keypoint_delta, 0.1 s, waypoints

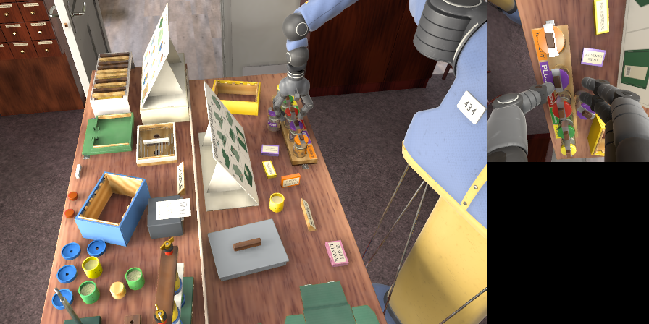R 188 1023 1254, 0 100 1, -100 0 3, 48, tips 0 -36 177, 15 34 178, -15 34 178. Base. Camera 1956, 0 72 70, 100 0 0

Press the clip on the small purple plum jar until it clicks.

R520434473508501501484499502t500494500i500507500m500506500 B500500500
